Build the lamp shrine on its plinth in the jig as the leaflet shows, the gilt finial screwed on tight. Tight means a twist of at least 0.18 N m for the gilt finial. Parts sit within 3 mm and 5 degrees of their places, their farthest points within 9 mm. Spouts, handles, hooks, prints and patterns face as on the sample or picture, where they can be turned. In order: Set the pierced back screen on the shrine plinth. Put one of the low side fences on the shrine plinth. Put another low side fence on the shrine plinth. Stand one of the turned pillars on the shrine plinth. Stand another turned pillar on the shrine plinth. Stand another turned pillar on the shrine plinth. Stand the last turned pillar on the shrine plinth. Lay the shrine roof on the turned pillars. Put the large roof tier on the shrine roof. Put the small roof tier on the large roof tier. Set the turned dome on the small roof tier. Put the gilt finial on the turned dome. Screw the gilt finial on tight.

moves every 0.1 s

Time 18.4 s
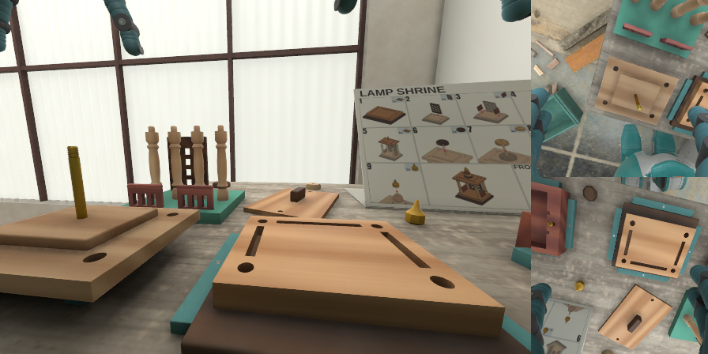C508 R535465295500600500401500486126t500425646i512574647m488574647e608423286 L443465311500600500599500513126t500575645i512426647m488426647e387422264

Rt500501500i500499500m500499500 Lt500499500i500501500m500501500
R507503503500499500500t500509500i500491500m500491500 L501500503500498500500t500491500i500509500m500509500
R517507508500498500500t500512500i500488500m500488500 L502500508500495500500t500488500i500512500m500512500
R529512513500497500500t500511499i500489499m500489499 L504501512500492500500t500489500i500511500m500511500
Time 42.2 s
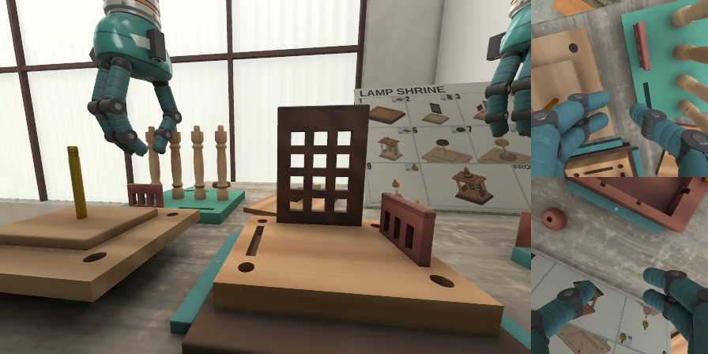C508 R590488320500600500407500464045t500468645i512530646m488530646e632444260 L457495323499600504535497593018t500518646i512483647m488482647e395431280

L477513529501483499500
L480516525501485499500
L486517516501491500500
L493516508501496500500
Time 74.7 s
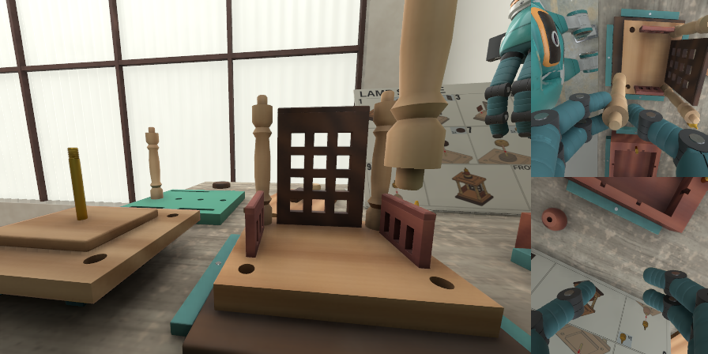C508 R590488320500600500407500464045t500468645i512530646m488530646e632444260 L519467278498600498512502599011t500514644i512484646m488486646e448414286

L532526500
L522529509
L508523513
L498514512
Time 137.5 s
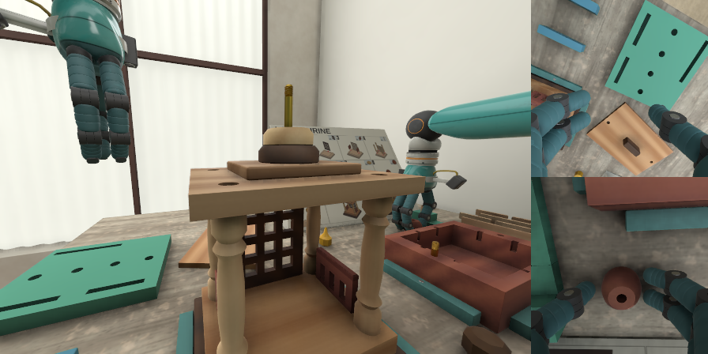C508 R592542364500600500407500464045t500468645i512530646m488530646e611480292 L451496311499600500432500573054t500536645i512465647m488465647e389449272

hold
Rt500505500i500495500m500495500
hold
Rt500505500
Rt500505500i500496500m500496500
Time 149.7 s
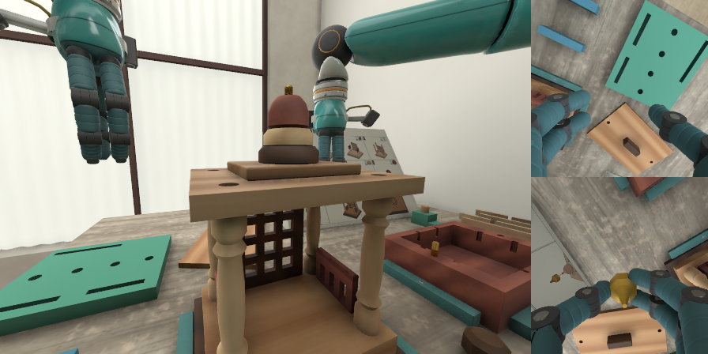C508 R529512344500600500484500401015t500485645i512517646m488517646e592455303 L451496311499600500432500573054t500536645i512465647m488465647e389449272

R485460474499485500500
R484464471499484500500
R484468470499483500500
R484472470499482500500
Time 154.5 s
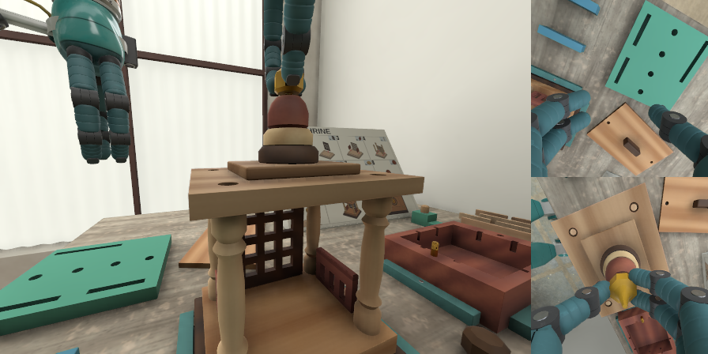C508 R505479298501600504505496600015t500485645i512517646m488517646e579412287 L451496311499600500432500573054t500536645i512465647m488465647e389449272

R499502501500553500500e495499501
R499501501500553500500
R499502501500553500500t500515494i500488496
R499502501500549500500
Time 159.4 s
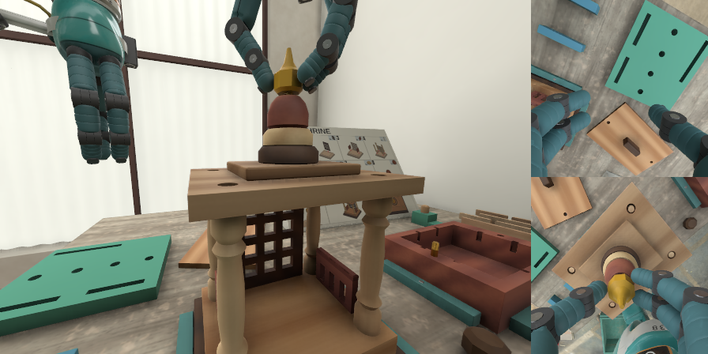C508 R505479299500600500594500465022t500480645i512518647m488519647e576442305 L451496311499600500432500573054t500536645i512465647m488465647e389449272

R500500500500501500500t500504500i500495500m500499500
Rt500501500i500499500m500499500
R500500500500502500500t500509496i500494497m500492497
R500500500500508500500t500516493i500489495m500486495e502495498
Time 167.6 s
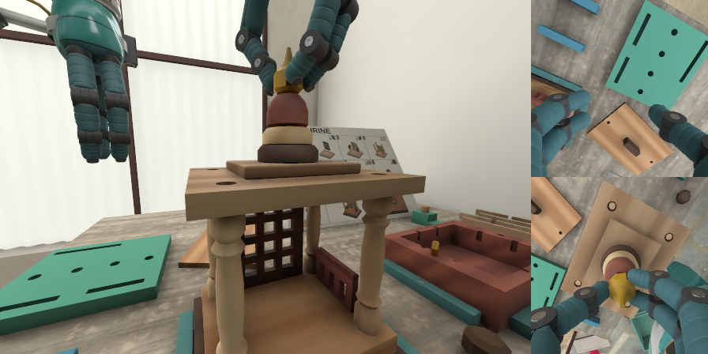C508 R504480299500600500571500429015t500484644i512516646m488516646e578438303 L451496311499600500432500573054t500536645i512465647m488465647e389449272

R501501500500551500500e505487493
R500501500500551500500
R500501500500551501500t500516493i500487496m500486495
R501502500500551501500t500519492i500486495m500484494e504488493
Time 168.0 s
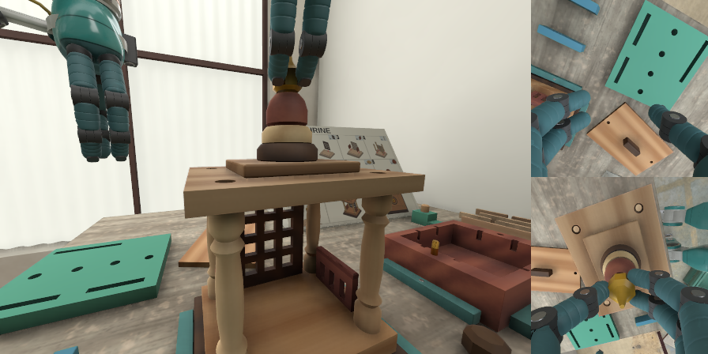C508 R505479299500600500510500401015t500484644i512516646m488516646e579432300 L451496311499600500432500573054t500536645i512465647m488465647e389449272

R501502499500551500500t500521490i500484494m500483493
R501502499500551500500e502488493
R500502499500551500500t500518491i500487495m500485494
R500502499500551500500t500520490i500485494m500484493e501487492
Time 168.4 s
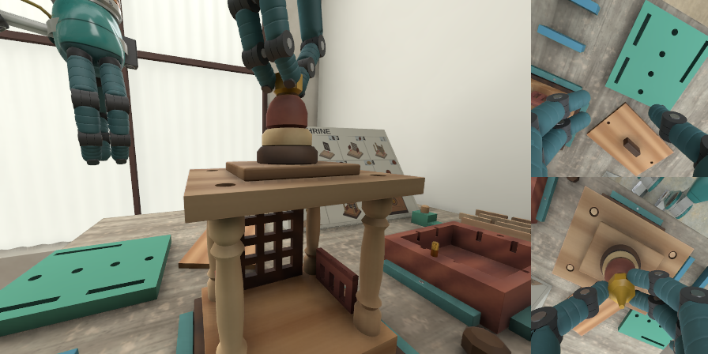C508 R505480299499600500430500428015t500484644i512515646m488515646e581427297 L451496311499600500432500573054t500536645i512465647m488465647e389449272

R500502499500551500500
R500502499500551500500
R500502499499551500500t500521490m500483494e500488492
R500502499499551500500i500484494
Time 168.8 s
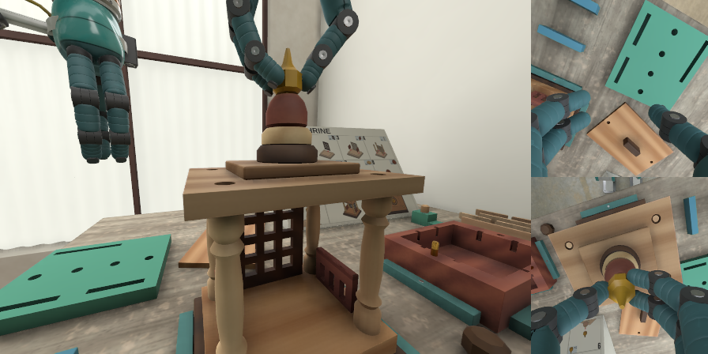C508 R505480298500600500400500497015t500484644i512515645m488515646e581421294 L451496311499600500432500573054t500536645i512465647m488465647e389449272

R500502499500551500500m500483493
R499502499500551500500e499487491
R499502499500551500500
R499502499500551500500e496486490
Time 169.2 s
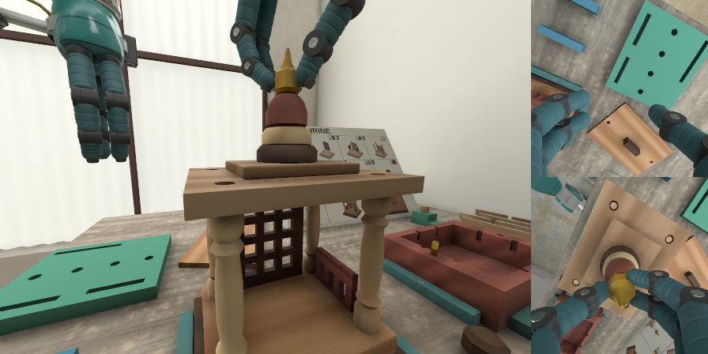C508 R505480298500600501427499568015t500484644i512515646m488515646e580416290 L451496311499600500432500573054t500536645i512465647m488465647e389449272

R499502499500551500500
R499502500499551500500
R499502500499551500500e497496497
R499502500500551500500e498500501
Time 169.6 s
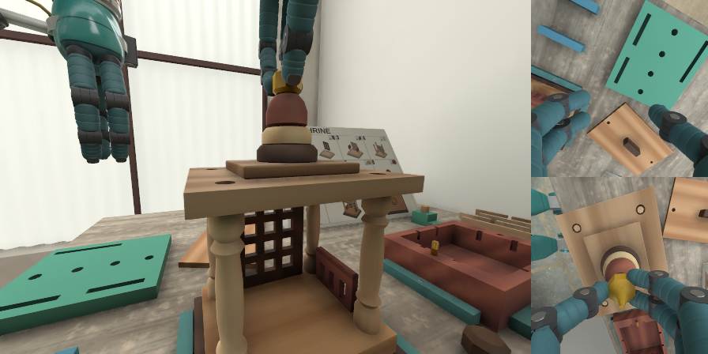C508 R505480298500600501495499600015t500484644i512515646m488515646e579412287 L451496311499600500432500573054t500536645i512465647m488465647e389449273

R499502500500551499500
R499502500499551499500e497499500
R499502500499551500500e499501501
R500502500500551500500e500501501
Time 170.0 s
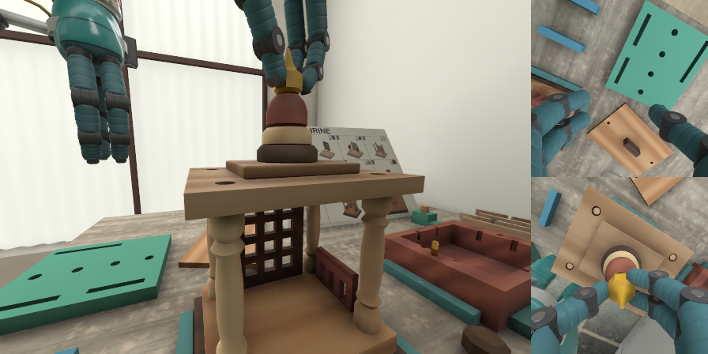C508 R504480298501600500559500581015t500484644i512515646m488515646e578411287 L451496311499600500432500573054t500536645i512465647m488465647e389449272

R500502500500548500500
R500502500500530500500e499500500
hold
hold
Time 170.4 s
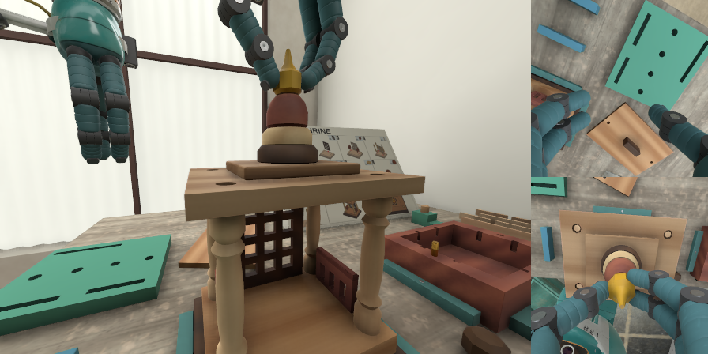C508 R504480298501600500589499546015t500484644i512515646m488515646e578411286 L451496311499600500432500573054t500536645i512465647m488465647e389449272

hold
R500500500t500511496i500492497m500492497
R500499500499498500500t500499500i500499500m500499500
R500499500500496500500t500499500i500501500m500501500
R500499500500491500500t500498500i500502500m500502500
R500500499500474500500t500497500i500504500m500504500
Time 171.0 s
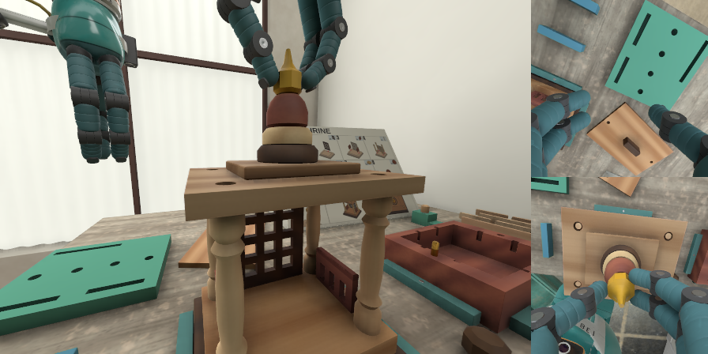C508 R505480298501600500585499552019t500481645i512517646m488517646e578412287 L451496311499600500432500573054t500536645i512465647m488465647e389449272

R500500499500457500500
R501500500500450500500m500503500e503511508
R501500500500449500500i500502500m500503500
R501500500500449500500t500499500i500502500
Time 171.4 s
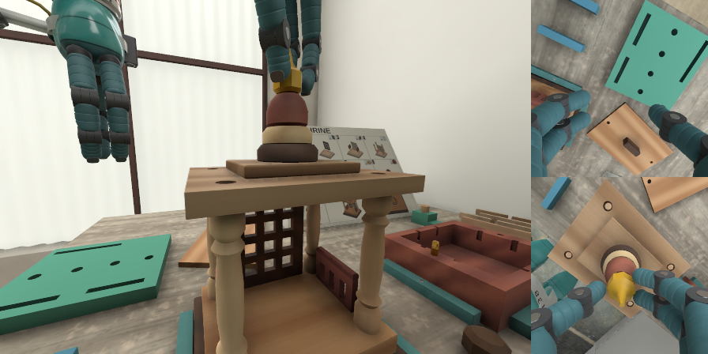C508 R505479298501600500531500595025t500479645i512520646m488521646e579416291 L451496311499600500432500573054t500536645i512465647m488465647e389449272

R501500500500449500500t500498500i500502500e502511508
R501500500500449500500m500501500
R501500500500449500500
R500501500500449500500i500501500
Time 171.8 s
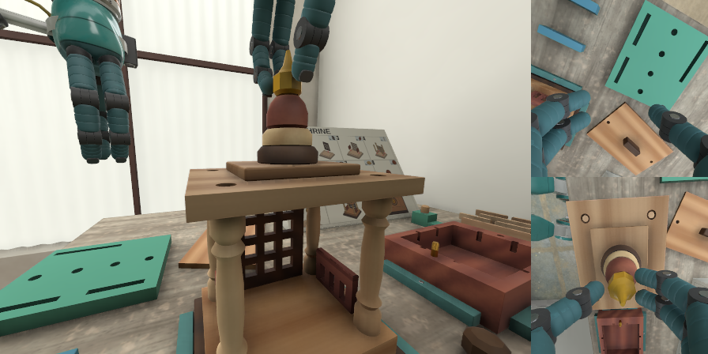C508 R505480298500600500456500590029t500477645i512522646m488523646e580423294 L451496311499600500432500573054t500536645i512465647m488465647e389449272

R500500501500449500500t500499500e501510506
R501500501500449500500
R501500501500449500500
R500500501500449500500
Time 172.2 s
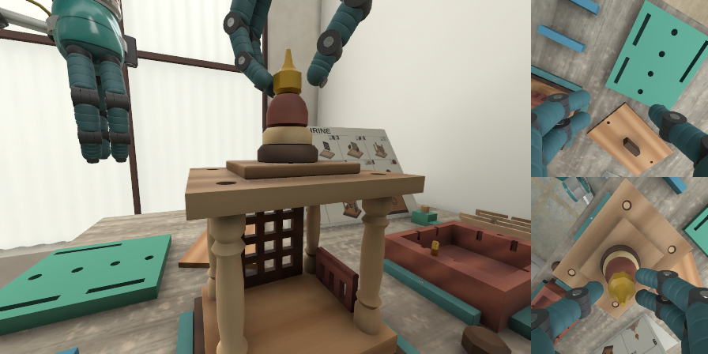C508 R505479298499600500406499533030t500476645i512523646m488523646e581428298 L451496311499600500432500573054t500536645i512465647m488465647e389449272

R499500501500449500500e498510506
R500500501500449499500
R500500501501449499500
R500500501500449500500
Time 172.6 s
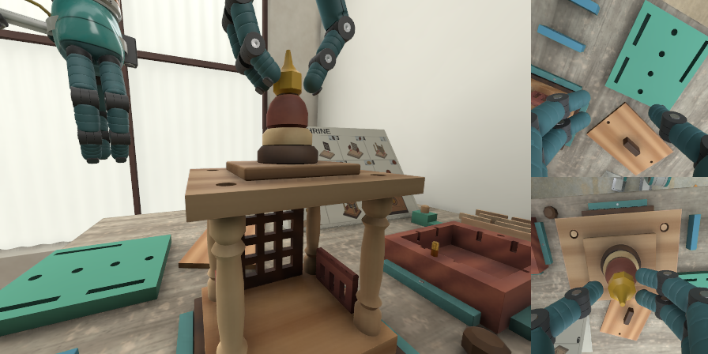C508 R505480299500600500410500457030t500476645i512523646m488523646e580433301 L451496311499600500432500573054t500536645i512465647m488465647e389449272

R500500501500449500500e497512506
R499500500500449500500
R499500500500449500500e497511505
R499500500500449500500e497506503
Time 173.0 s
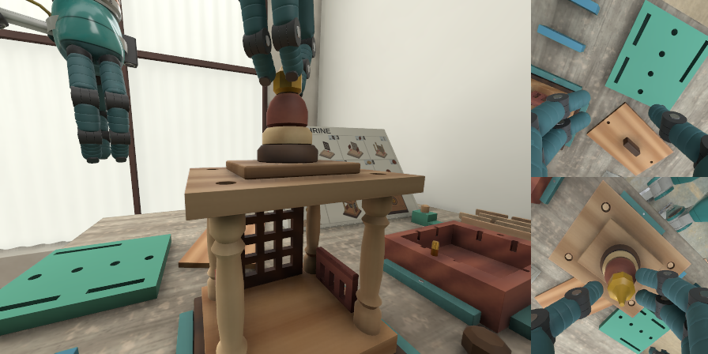C508 R505479299499600499465499406030t500476645i512523646m488523646e579438303 L451496311499600500432500573054t500536645i512465647m488465647e389449272

R499500500500449500500e498499500
R499500500500449499500
R499500500500449500500e499499500
R499501500500448500500e501500500
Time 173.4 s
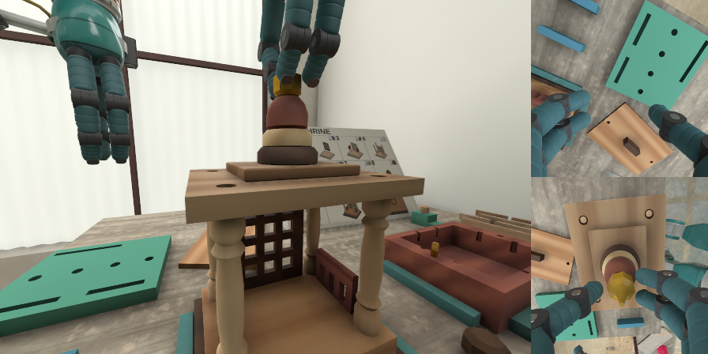C508 R505480299500600499541499409030t500476645i512523646m488523646e578439304 L451496311499600500432500573054t500536645i512465647m488465647e389449272

R500499499501448500500e500497499
R500500499500449500500e498499500
R500500499500453500500
R500500500500470500500
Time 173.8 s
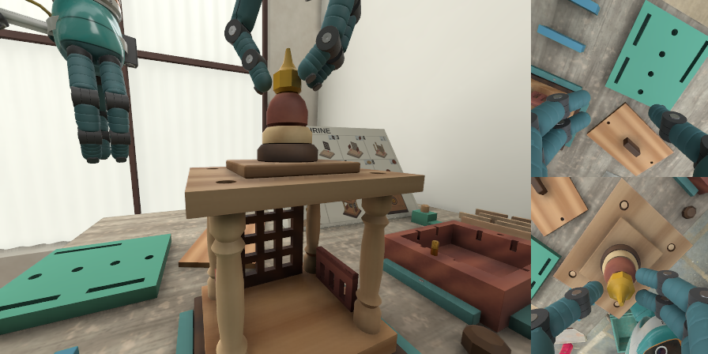C508 R504479298500600499592500462030t500476645i512523646m488523646e577439304 L451496311499600500432500573054t500536645i512465647m488465647e389449273

hold
hold
hold
Rt500507500i500496500m500495500
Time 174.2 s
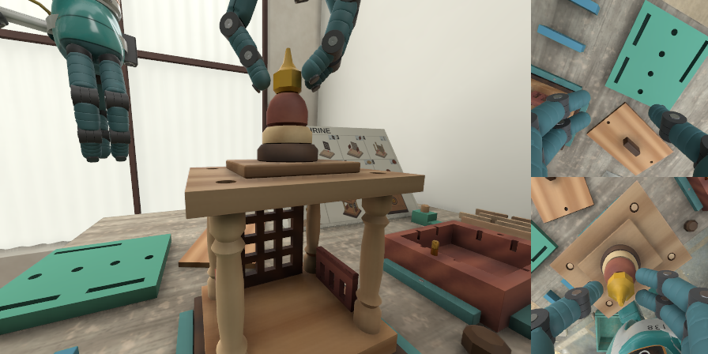C508 R504479299500600499595500470030t500476645i512523646m488523646e577440304 L451496311499600500432500573054t500536645i512465647m488465647e389449272

Rt500509500
Rt500503500i500496500
Rt500499500i500496500m500495500
Ri500496500
R500500500500502500500i500496500m500499500
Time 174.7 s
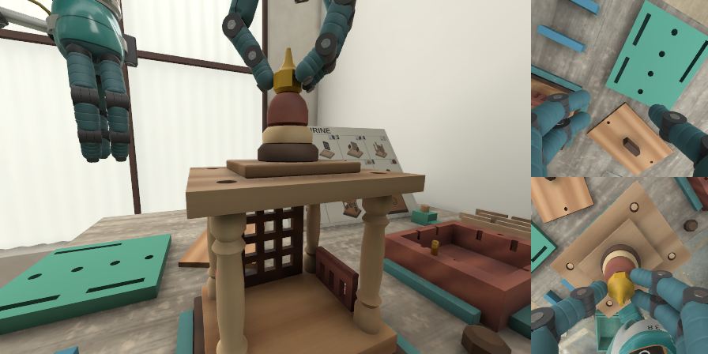C508 R504479298500600499595500470020t500480645i512518646m488517647e577440304 L451496311499600500432500573054t500536645i512465647m488465647e389449272

R499500500500509500500t500505499i500497499m500496499e501495498
R499501500500518500500t500515494i500490496m500489495
R500501500500533500500t500520491i500486494m500484493
R501501500500546500500t500517493i500487495m500486494e504490496
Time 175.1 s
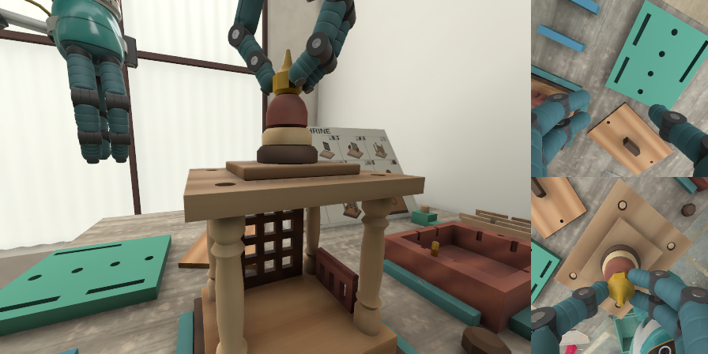C508 R504480298500600499583499444016t500483644i512516646m488515646e577438303 L451496311499600500432500573054t500536645i512465647m488465647e389449272

R500501500500552500500
R500501500500554500500m500487495e503486493
R500501500500554500500
R500501500500555500500t500518492i500486494m500485494e505486492
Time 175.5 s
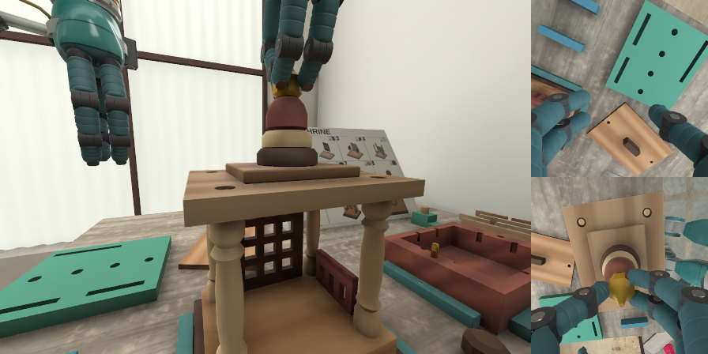C508 R505480299500600499517499402015t500483644i512516646m488515646e579433301 L451497311499600500432500573054t500536645i512465647m488465647e389449272

R501502500500555500500t500517493i500487495m500486495
R501502500500554500500t500519491i500485494m500484494
R500502500500554500500t500522490i500483494m500482493e503488493
R500502499500554500500t500523489i500482493
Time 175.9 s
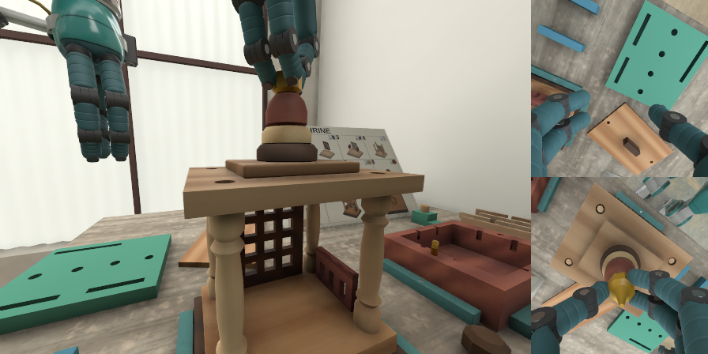C508 R505480299500600500439500421015t500483644i512515645m488515646e580427297 L451496311499600500432500573054t500536645i512465647m488465647e389449272

R500502499500554500500e501486491
R500502500500554500500i500483493
R500502499500554500500t500522490
R500502499500554500500e499486491
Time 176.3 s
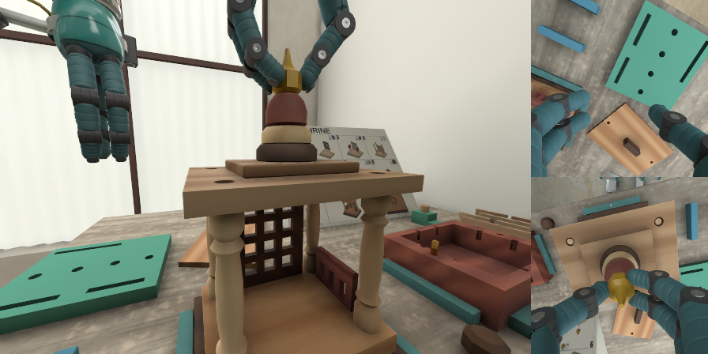C508 R505480298500600500400500490015t500483644i512515645m488515646e581422294 L451496311499600500432500573054t500536645i512465647m488465647e389449273

R500502500500554500500
R499502499500554500500
R499502499500554500500e498487491
R499502500500554500500
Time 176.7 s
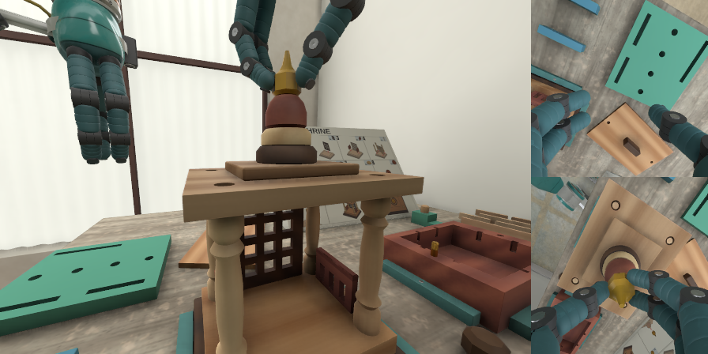C508 R505480298500600501425499566015t500483644i512515645m488515646e580416290 L451496311499600500432500573054t500536645i512465647m488465647e389449272

R499502500500555500500e496486489
R499502500500555500500t500521490i500484493m500483493e497491493
R499502500500554500500
R500502500499554500500e499501501
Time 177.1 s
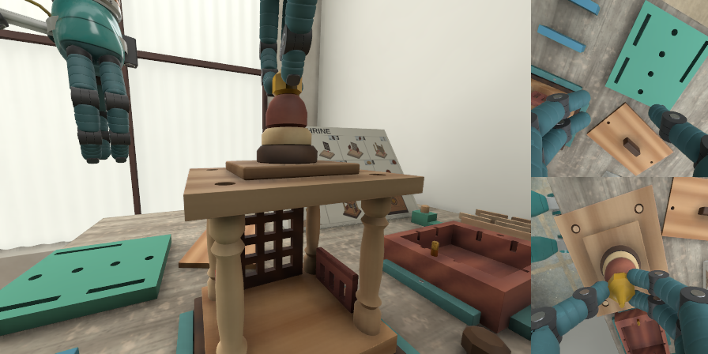C508 R505480298500600501488499599015t500483644i512515645m488515646e578411286 L451496311499600500432500573054t500536645i512465647m488465647e389449272

R500502500499554500500
R500502500500554500500e499502502
R499502500500554500500
R499502500500550500500
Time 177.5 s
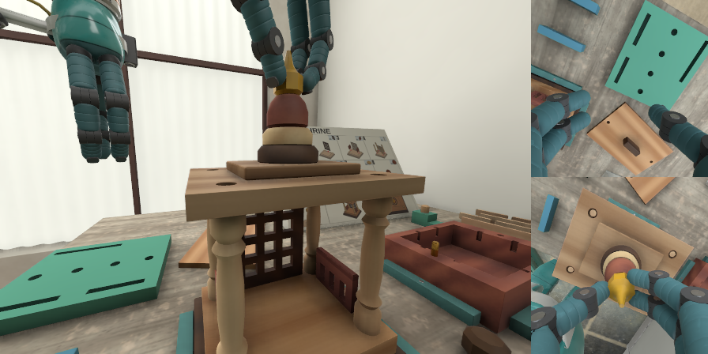C508 R505480298500600500572500570015t500483644i512515645m488515646e578411286 L451496311499600500432500573054t500536645i512465647m488465647e389449272

R499502500500531500500
R500502500500511500500
hold
hold
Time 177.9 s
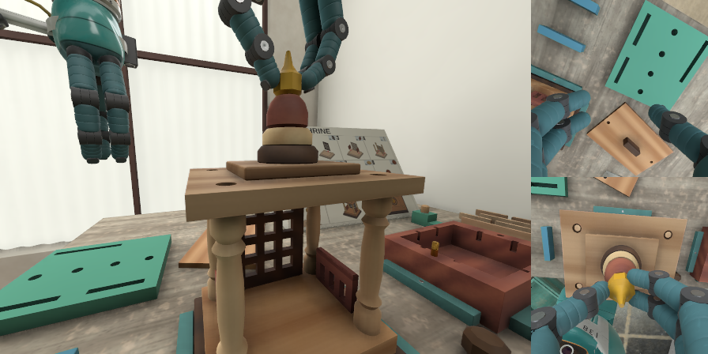C508 R505480298500600500589500547015t500483644i512515645m488515646e578410285 L451496311499600500432500573054t500536645i512465647m488465647e389449272

R500500499t500517493i500487495m500487495
R500499499499498500500t500506498i500496499m500495499
R499499499500495500500t500499500i500501500m500501500
R499499500500490500500t500498500i500502500m500502500
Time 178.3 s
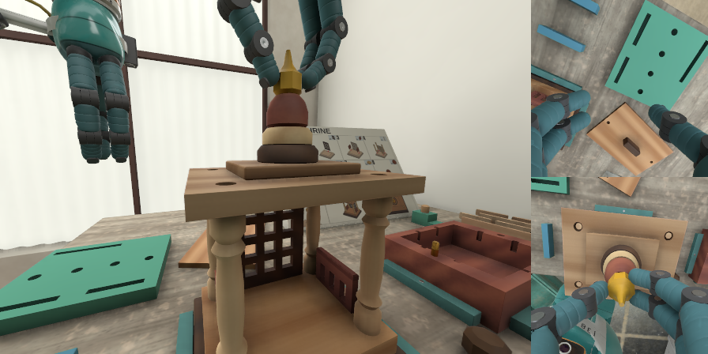C508 R504480298500600500586500551018t500482644i512517646m488517646e578410285 L451496311499600500432500573054t500536645i512465647m488465647e389449272

R500500499500474500500t500497500i500502500m500503500e501504504
R501500500500458500500t500497500i500502500m500503500
R501500500500450500500
R500501500500449500500t500500499i500501499e502512509
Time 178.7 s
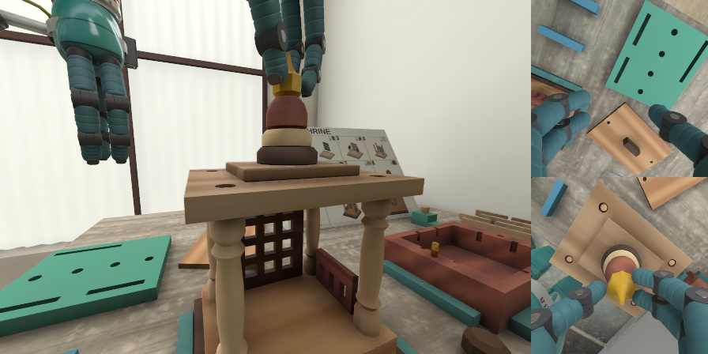C508 R505480298500600500539500592024t500479644i512520646m488520646e579414288 L451496311499600500432500573054t500536645i512465647m488465647e389449272

R501500500501448500500
R501500500500448500500t500499500i500501500m500502500
R501500500500449500500t500498501i500502501e503513509
R501500501500449500500t500497501i500503501m500502500
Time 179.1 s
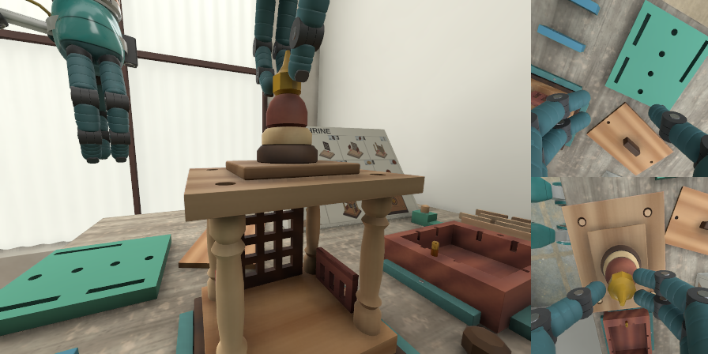C508 R505480298500600501463499593026t500478644i512521646m488521646e580419292 L451496311499600500432500573054t500536645i512465647m488465647e389449272

R501500501500448500500t500498501m500502500e501511507
R501500500500449500500t500498501
R500500500501449500500
R500500501500448500500e499512508
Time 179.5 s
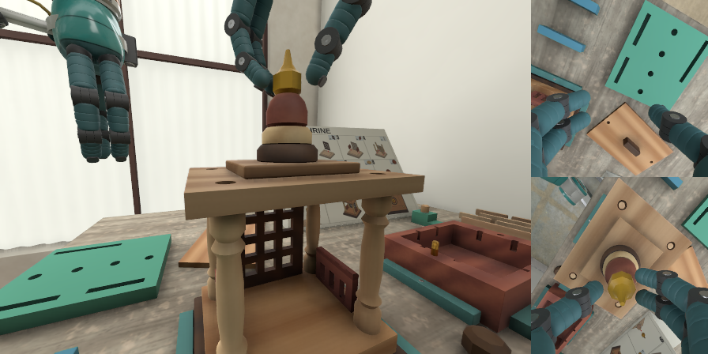C508 R505479298499600501408499540030t500476645i512523646m488523646e581425296 L451496311499600500432500573054t500536645i512465647m488465647e389449272

R500501501500448499500
R500500501500449500500
R500501501500449500500e499511506
R500500501500448500500
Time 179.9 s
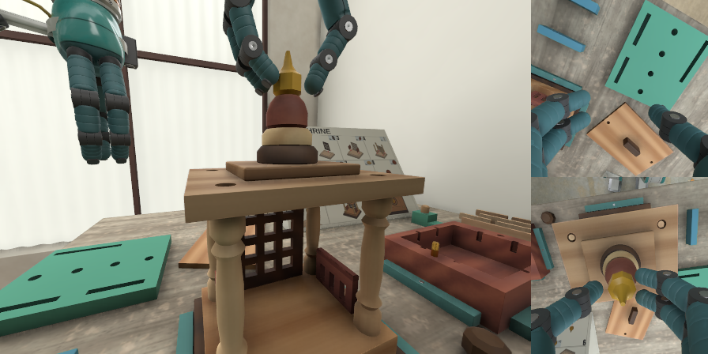C508 R505480299499600500407499463030t500476645i512523646m488523646e581430299 L451496311499600500432500573054t500536645i512465647m488465647e389449272

R499500501500448500500
R499500501501449500500
R499500501501449500500e496509505
R499500500500448499500
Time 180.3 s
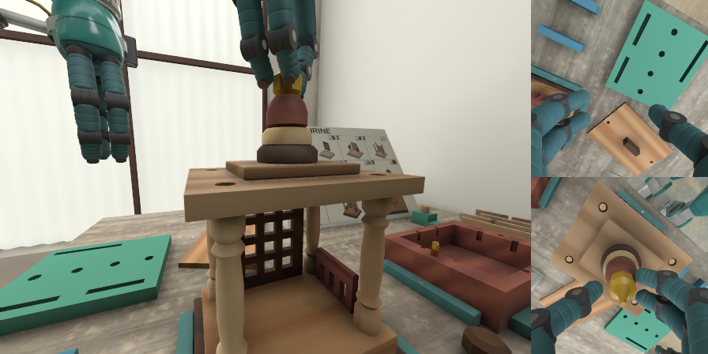C508 R505480299499600500460500408030t500476645i512523646m488523646e579435302 L451496311499600500432500573054t500536645i512465647m488465647e389449272

R500500500500448499500
R499501500500448500500e496513506
R499500500500449500500e498501501
R499500500500449500500e498499500
